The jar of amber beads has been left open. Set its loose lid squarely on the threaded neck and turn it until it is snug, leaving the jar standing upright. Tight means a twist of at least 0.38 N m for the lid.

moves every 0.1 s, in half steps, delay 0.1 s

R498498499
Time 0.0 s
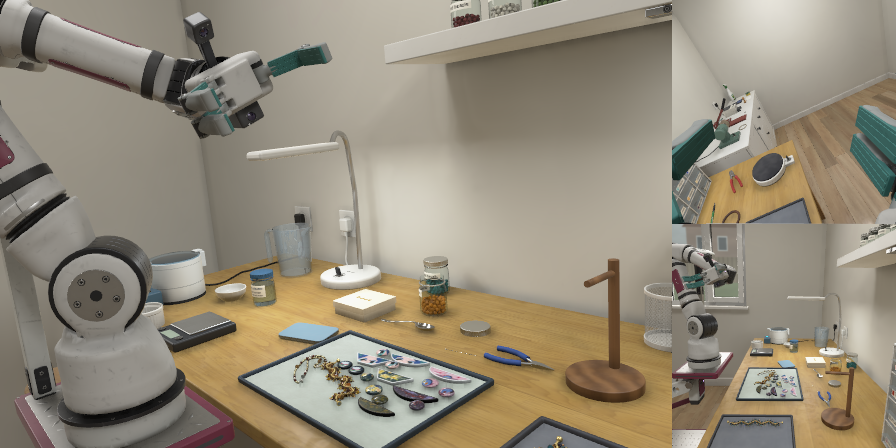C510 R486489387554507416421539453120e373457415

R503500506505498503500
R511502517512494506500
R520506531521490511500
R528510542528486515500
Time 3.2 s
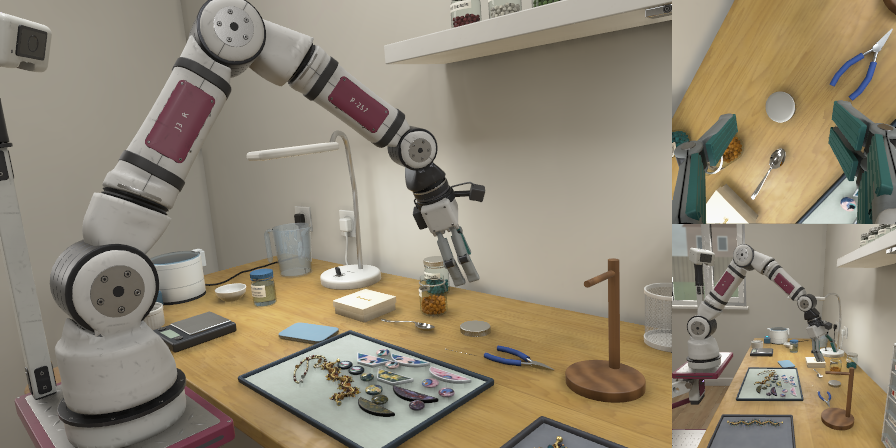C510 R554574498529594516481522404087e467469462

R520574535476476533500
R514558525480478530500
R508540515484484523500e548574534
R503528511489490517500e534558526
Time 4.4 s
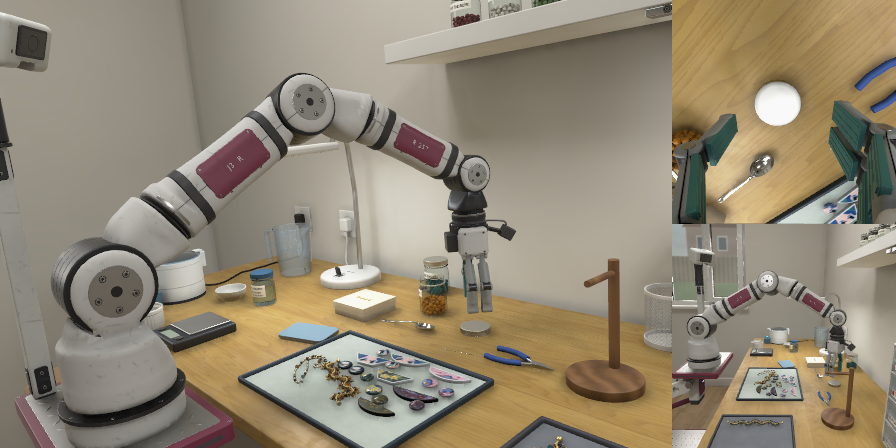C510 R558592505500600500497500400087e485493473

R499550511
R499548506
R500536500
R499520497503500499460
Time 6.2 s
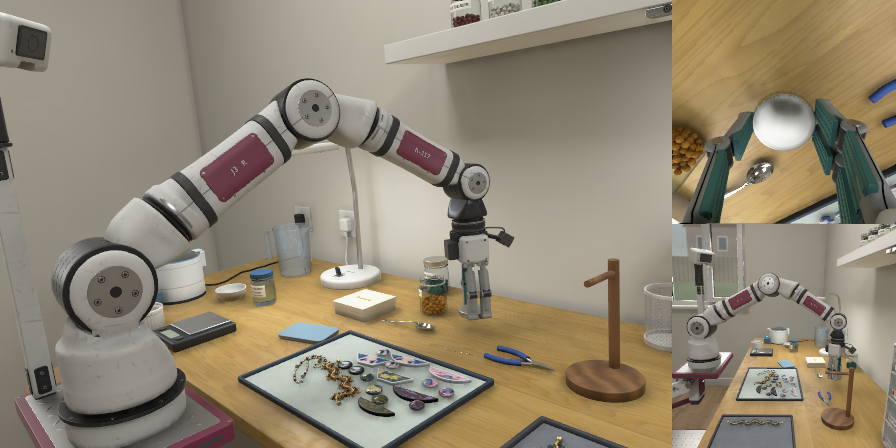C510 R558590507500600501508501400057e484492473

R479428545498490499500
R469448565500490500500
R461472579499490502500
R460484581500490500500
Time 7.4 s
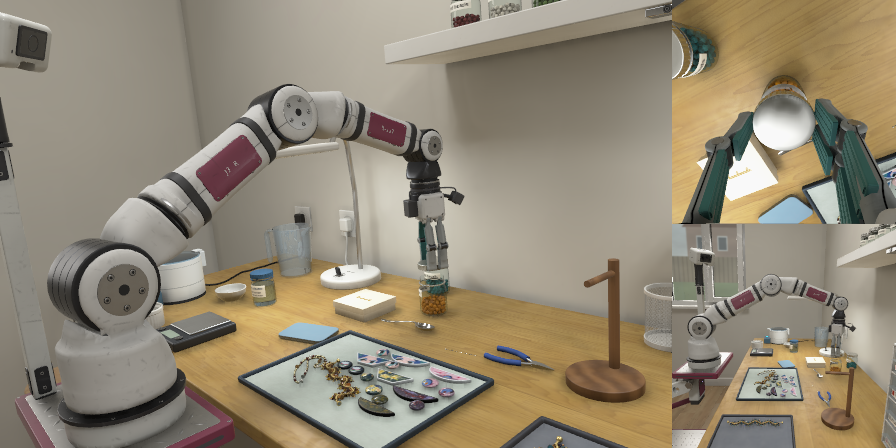C510 R543577539500600501523501403057e477495485

hold
R500496500
R500504500
R498516499497500501500e499514511
R497522496e498514512
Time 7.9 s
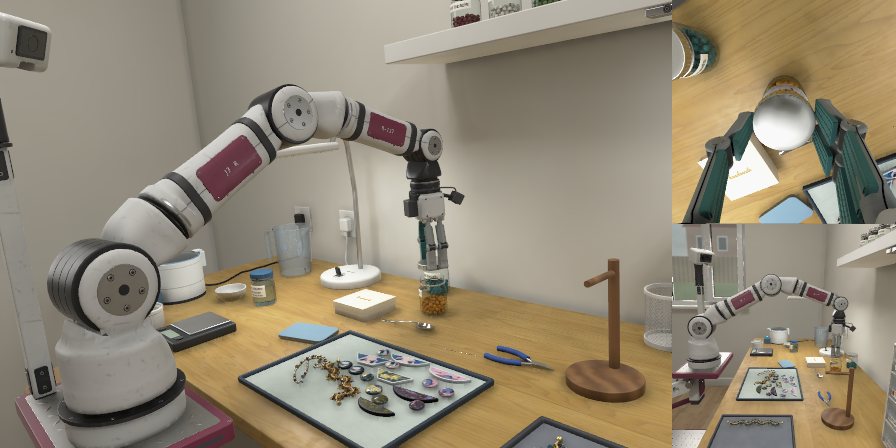C510 R543579539500600500523500403057e477496486

R498518499
R499512497
R498510499
R498510499
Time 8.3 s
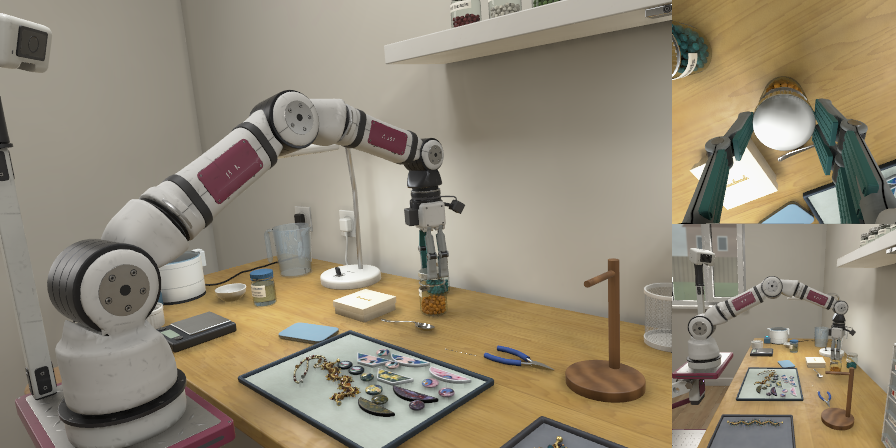C510 R543583539500600499523499403057e477498487

R498512499
R497512496500518500500
R497514496499550502500
R496514498497578501500
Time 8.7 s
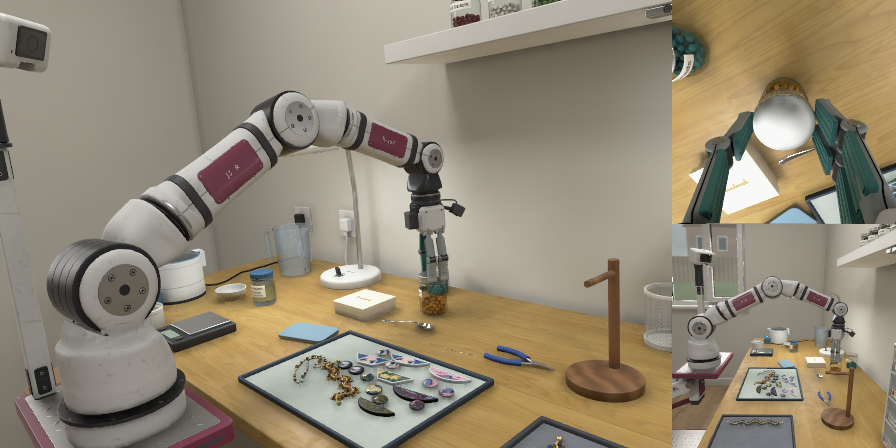C510 R543584539500600500513500401057e477498487

R496516498498598499500
R496516498498610499500
R498518499500612500500e488520528
R497518501500610500500
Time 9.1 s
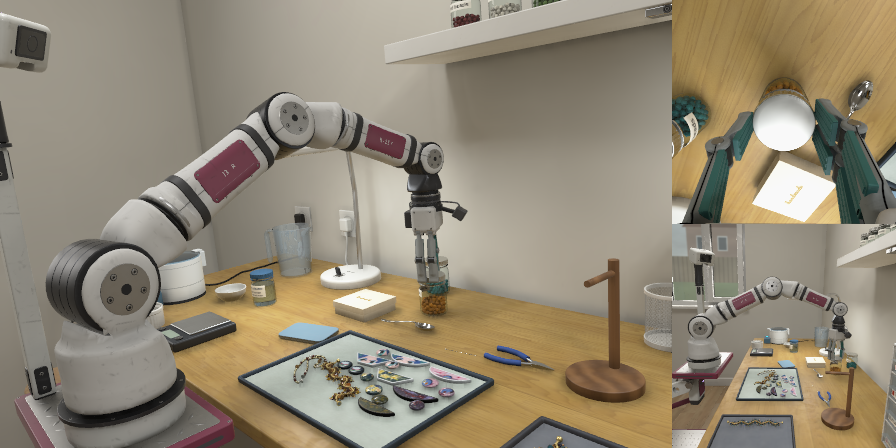C510 R543584539500600500443499418057e474499491

R497520501498610499500
R497520501500612500500
R497520501501612498500
R497520501501612498500
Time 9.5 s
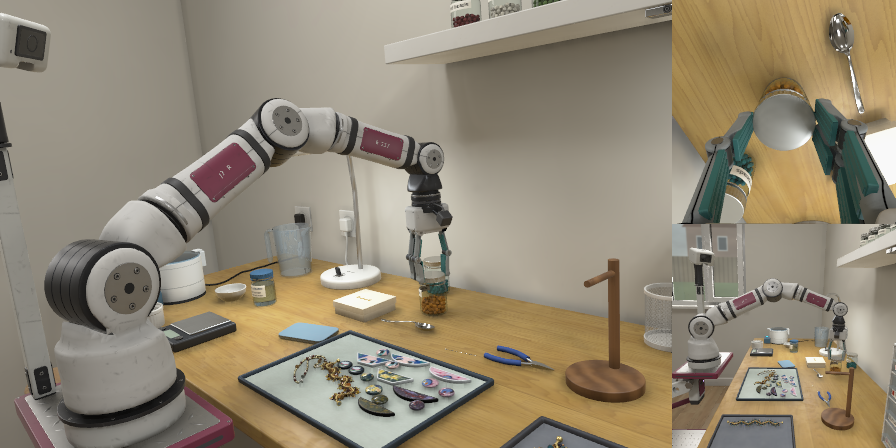C510 R543585538499600499401499486057e471501494

R499520502501612498500e486524527
R499520502501612498500
R499520502499612497500
R500520500499612497500
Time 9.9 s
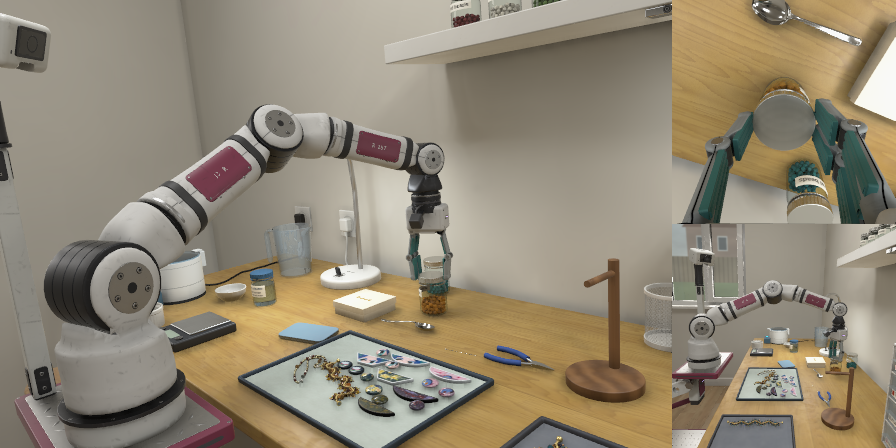C510 R543585539499600499423500564057e469504498

R500520500501612498500
R500520500501612498500
R500520500499614497500e489526521
R500520500501612498500e489526521
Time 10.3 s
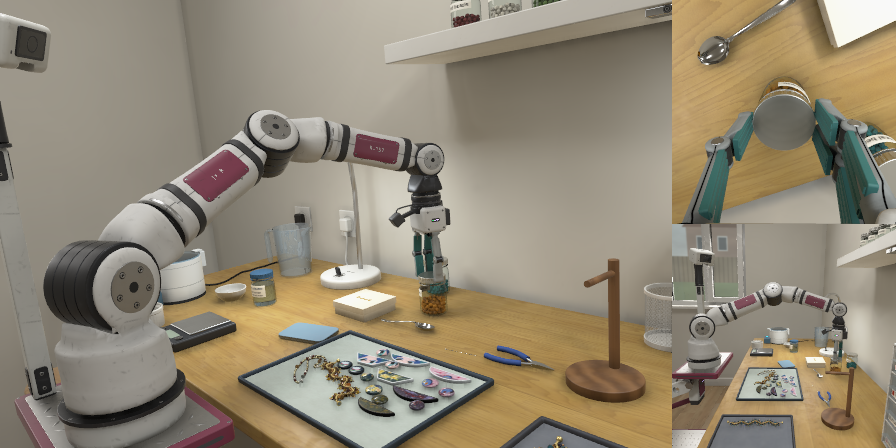C510 R543585539499600499496501600057e466507501

R500518500501610498500e493524519
R501518498501612498500
R501518498501612498500
R501512498501586498500
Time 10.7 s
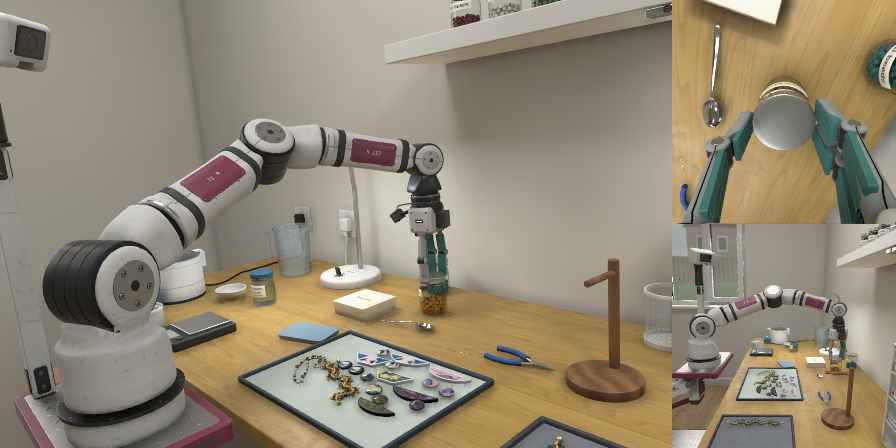C510 R543585539499600499570501571057e465510503

R500502500501544498500
R500496500
hold
hold
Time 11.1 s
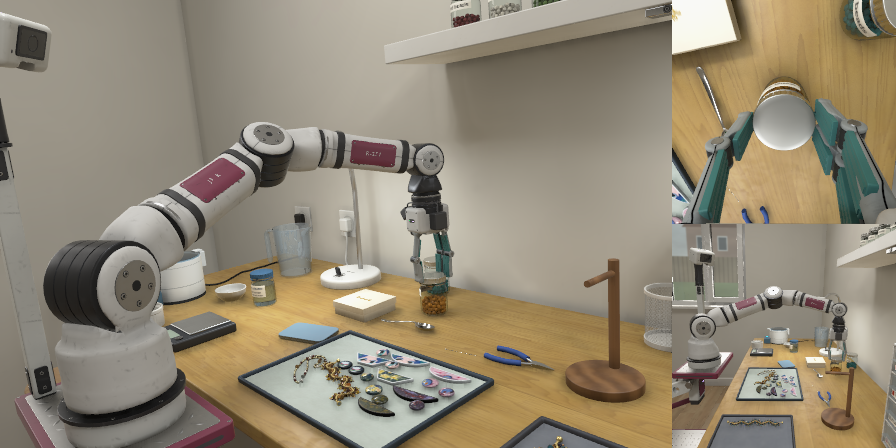C510 R544585539500600499588501548057e465510504

hold
hold
R499494497
R499492497
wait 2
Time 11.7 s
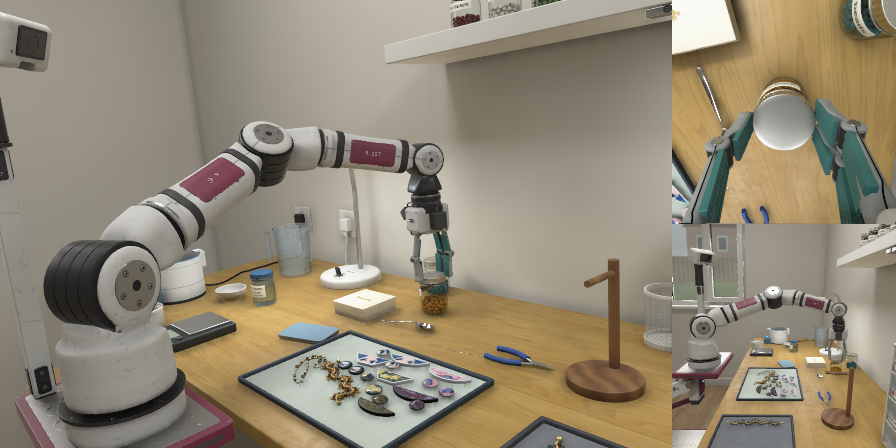C510 R544585539500600500588500548057e464510504

R498494499
hold
R499494497500502500510
R499496497
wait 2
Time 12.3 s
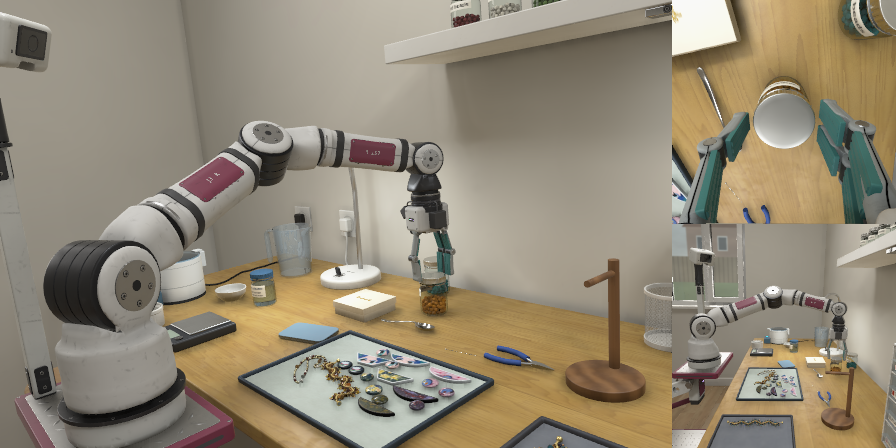C510 R543585539500600499588500547067e464510504

R498494499
R498482499
R498472499
R499474497
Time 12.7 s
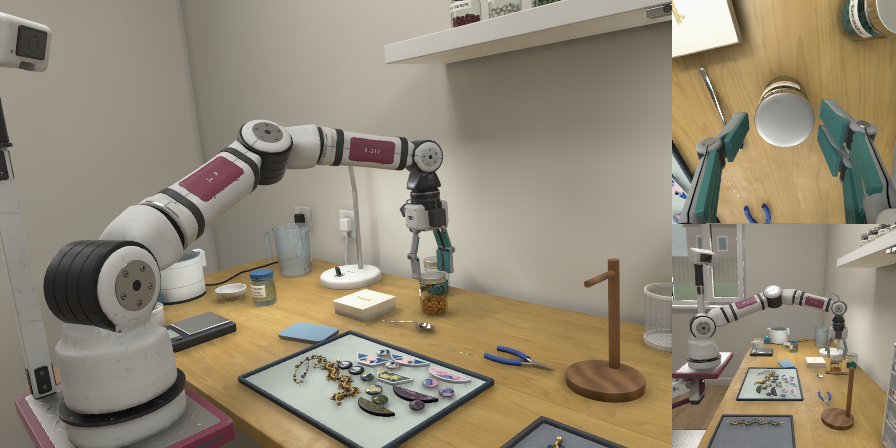C510 R543582539500600499588500547067e464508503

hold
R501492498
R500494500500500500468
R498496499
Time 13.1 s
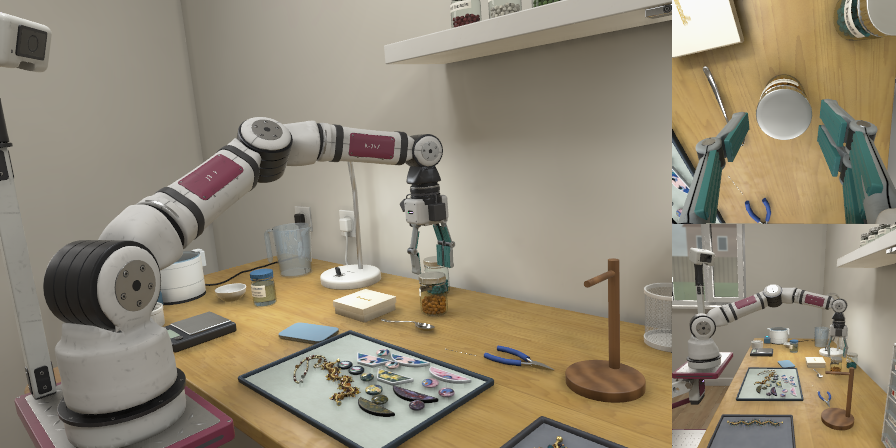C510 R544580539500600499588500547067e464508503

hold
hold
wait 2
R499498497
R499506497e495508504
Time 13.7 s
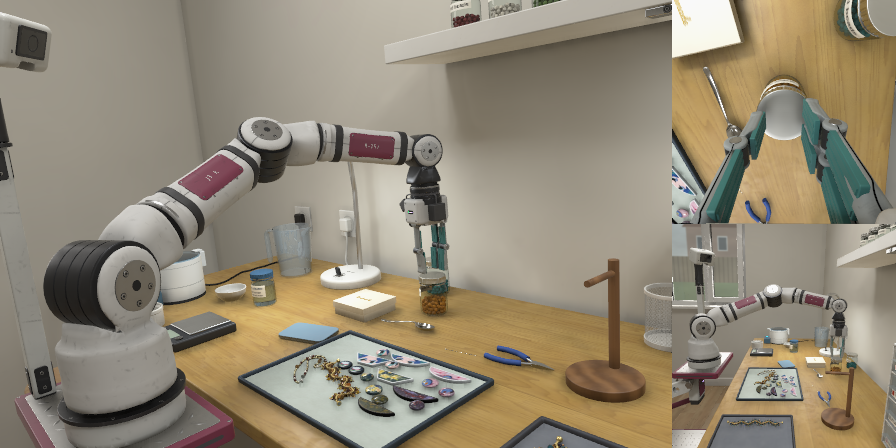C510 R543581539500600499588500547035e464508503

R498514499e498514508
R497522496
R497528496499500502500
R497536496
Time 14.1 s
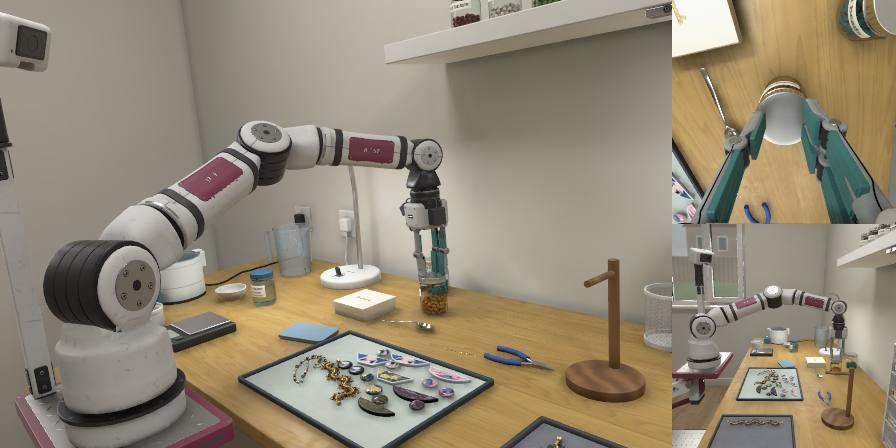C510 R543583539500600500588500547035e464510504

R497546494496502503500
R497550494496510503500
R497554494495526504500
R497554494496562503500
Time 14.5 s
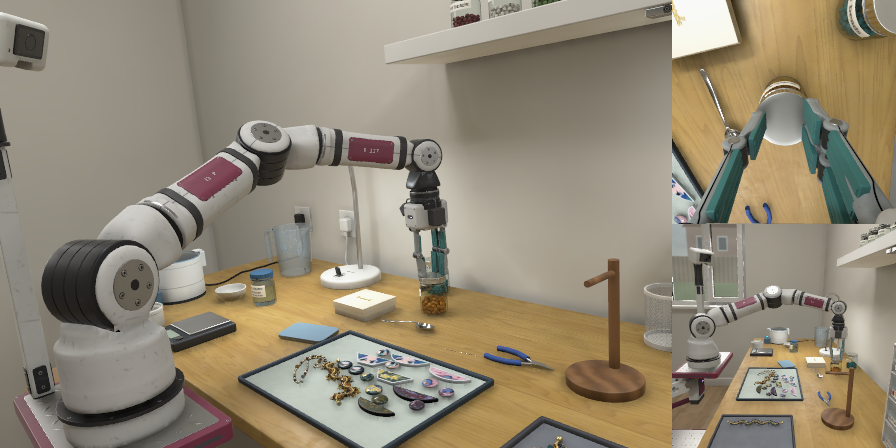C510 R543583539500600500590500543036e464510504

R497554494496596503500
R495554493496610503500e496544521
R495554493496606503500
R494554495496570503500
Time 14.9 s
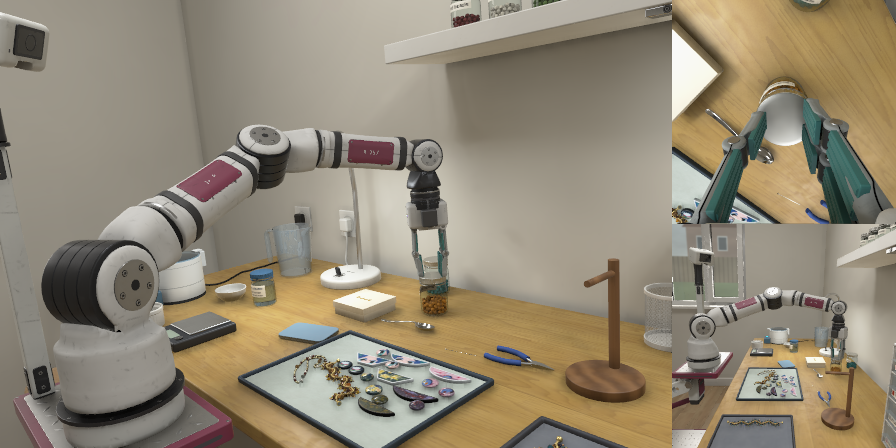C510 R544583539500600500598500478036e463513506

R502500501500476500500
R502498501499456502497
hold
R499500497500500500500
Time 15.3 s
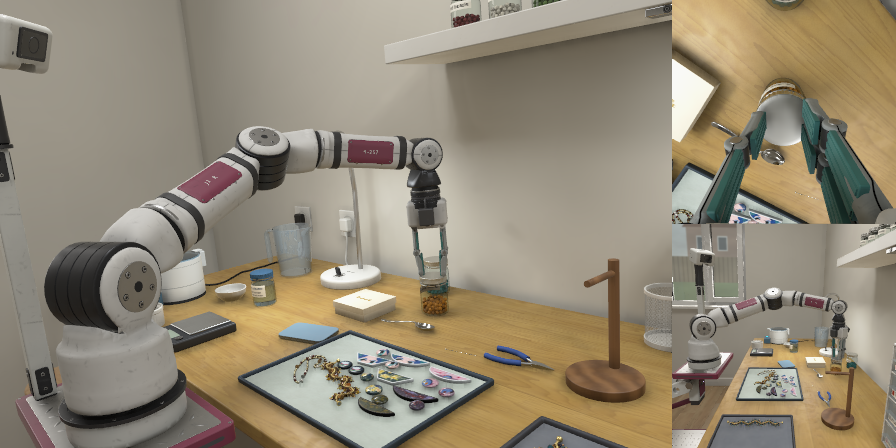C510 R544583539500600499598500480034e463512505

hold
hold
R499496497
hold
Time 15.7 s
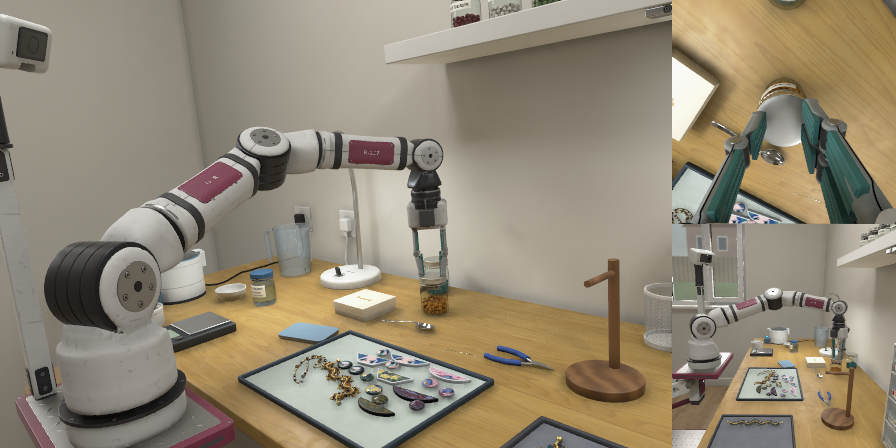C510 R544583539500600500598500480034e463512505

R498494499500500500504
R498486499
R499478497
R499482497
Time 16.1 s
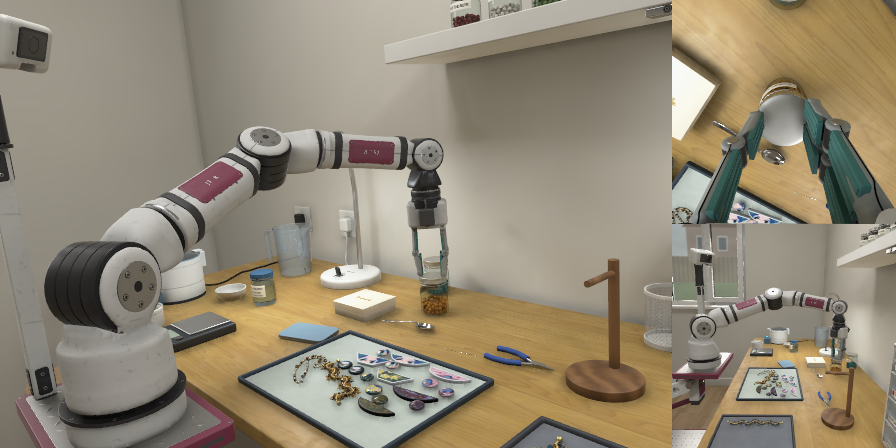C510 R544582539500600500598500480038e463511505

hold
hold
R500506500500500500497
R500518500
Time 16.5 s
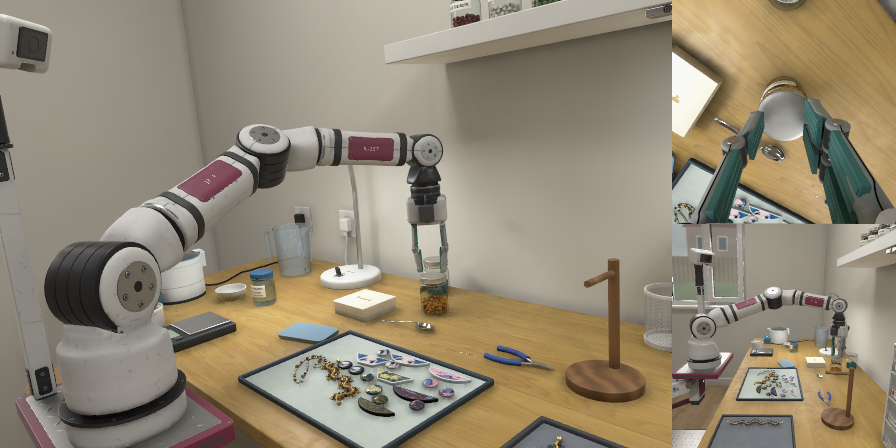C510 R544581539500600500598500480038e463511505

R499526497
R497526496499500502500
R497536496
R496544495498502504500e502528510
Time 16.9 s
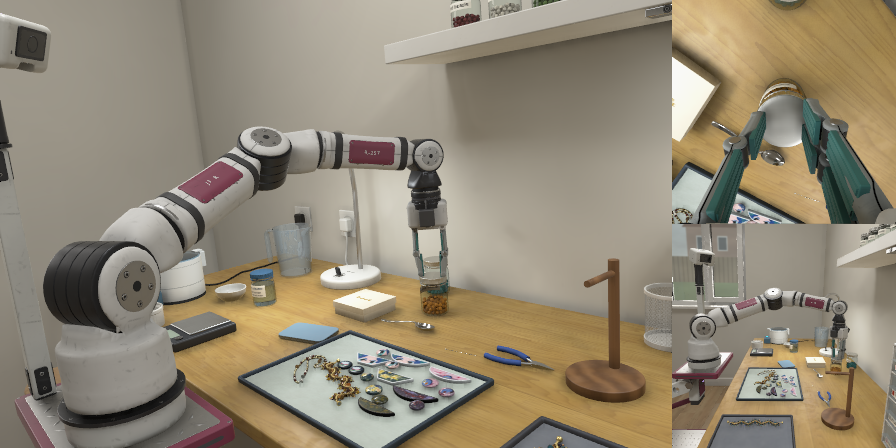C510 R544583539500600500598500480036e464512505

R496548495498512504497
R496550495496528503508
R496552495496564503490
R496552495499590502497
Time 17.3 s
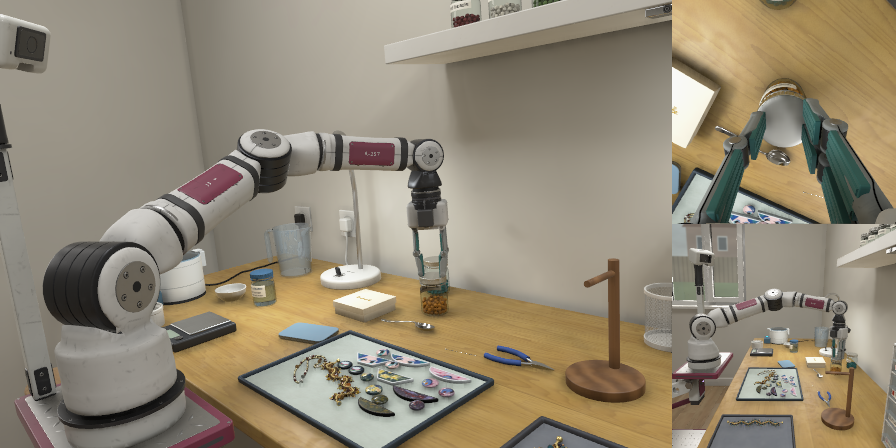C510 R544583539500600500591500459035e464514506

R496552495499566502500
hold
hold
hold
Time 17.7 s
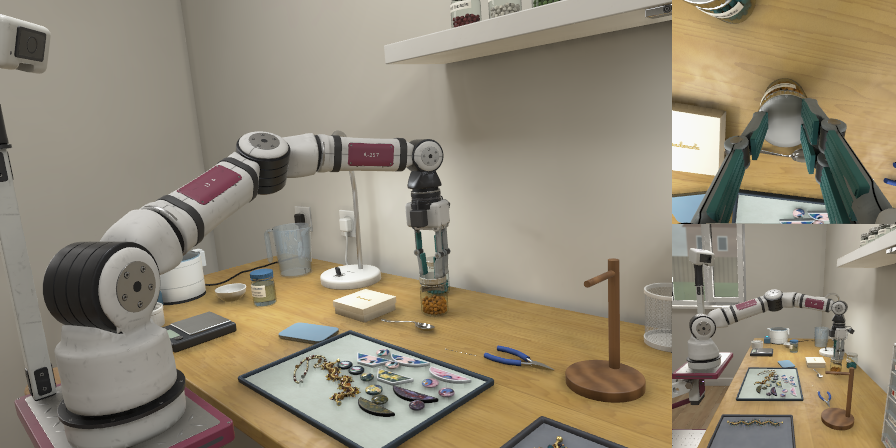C510 R544583539500600500577500436033e463514506

hold
hold
R496520498501504503506
R498492499502504501500
R499468497505504496500e484480501
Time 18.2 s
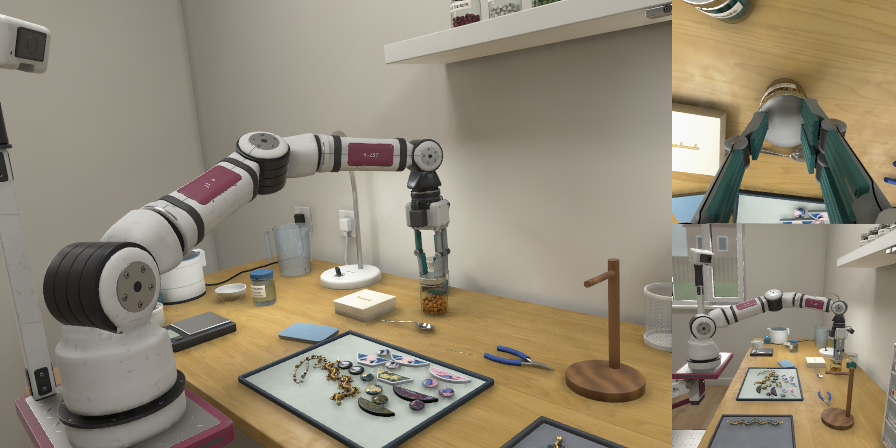C510 R544583539500600500576500435038e463514506

R498446495509502491529e468466501
R493434492515500483500
R486434488521500477540
R476438481523500473540
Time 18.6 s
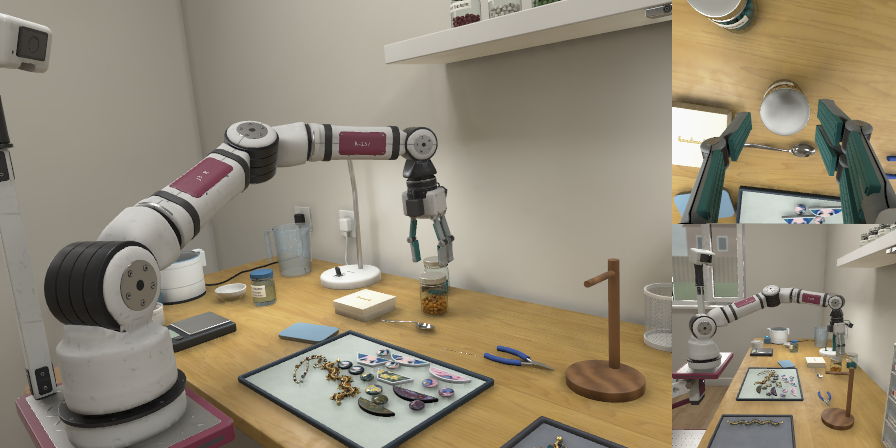C510 R543573538509599508575499434073e452502507

R470442471524500472539
R460448464524500472500
R450456456523500473500e406422465
R443464448522500475500e412424452
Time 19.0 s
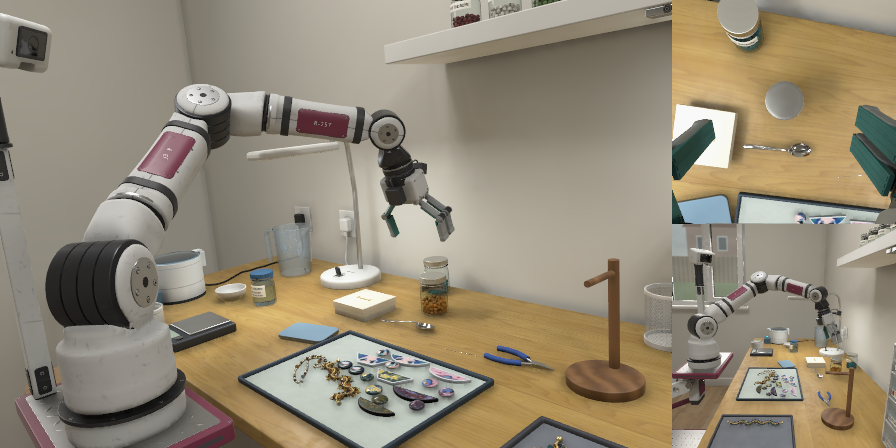C510 R536562532529592526575495434120e431484501

R443474446520502479500
R449482451515502483500
R459488461511500488500
R478494477505500494500
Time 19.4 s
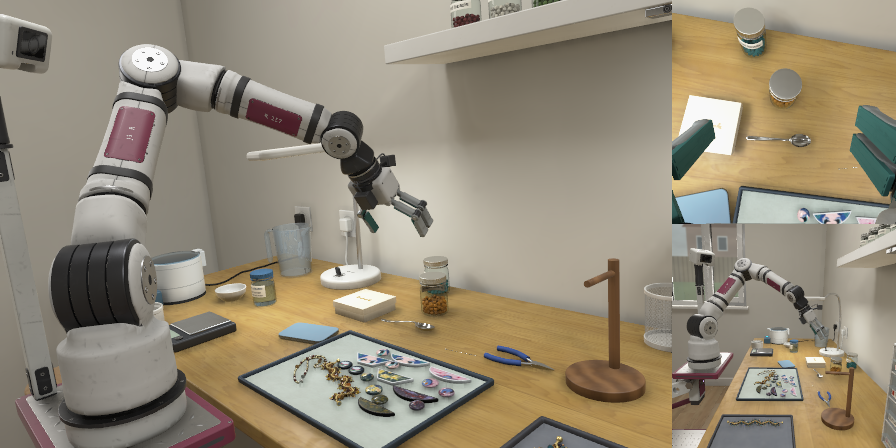C510 R524557522542582538574493433120e418469487

R491498491
R498498499
hold
hold
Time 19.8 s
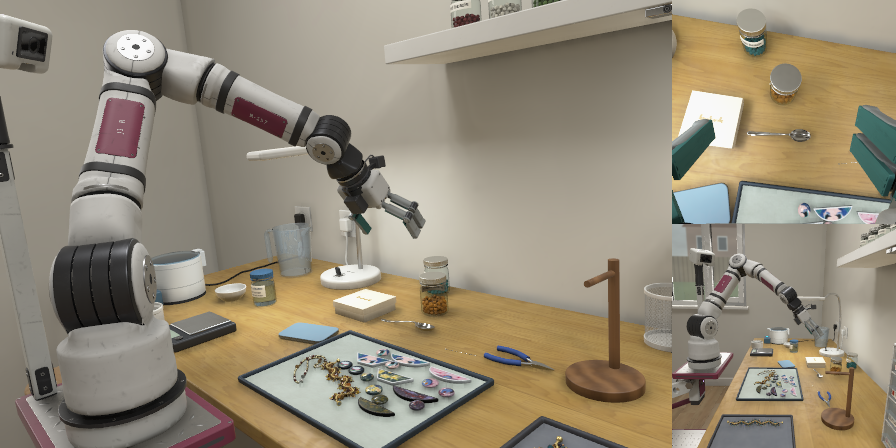C510 R522557520544581540574493433120e417468486

hold
hold
hold
hold
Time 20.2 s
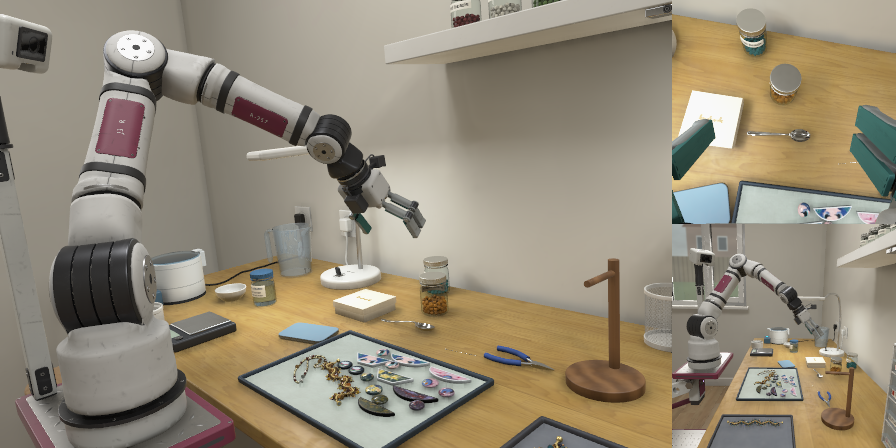C510 R523557520544581539574493433120e417468486

hold
hold
hold
hold
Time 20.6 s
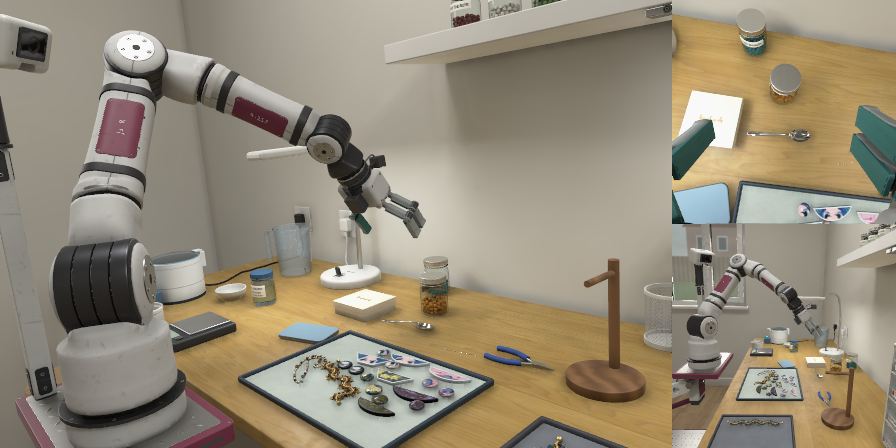C510 R523557520544581539574493433120e417468486

done
